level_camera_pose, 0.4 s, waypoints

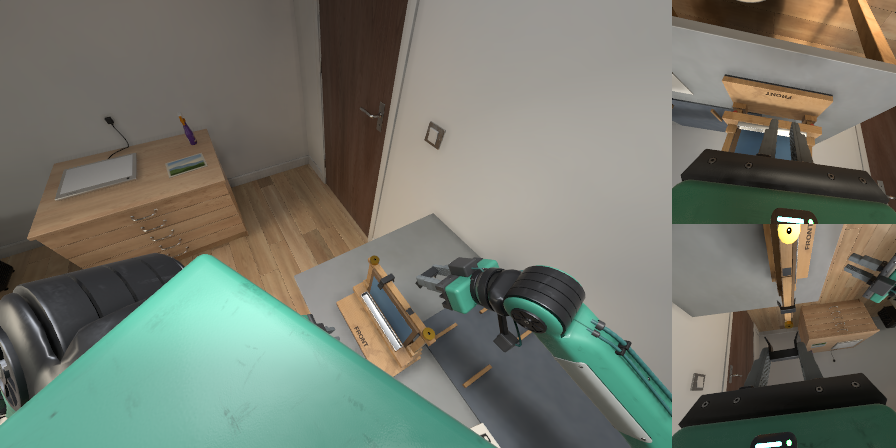R 205 475 253, -37 73 57, -84 -1 -55, 39. L -10 719 196, 58 76 30, -47 1 88, 18. Base. Head 32 50. Camera 864, 0 77 64, 100 0 0
R551619313463573557416499445039 L497680299558576530453501588018 B500500500 E500500

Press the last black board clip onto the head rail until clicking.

R546639306467572561412501452000 L498680299 B500500501
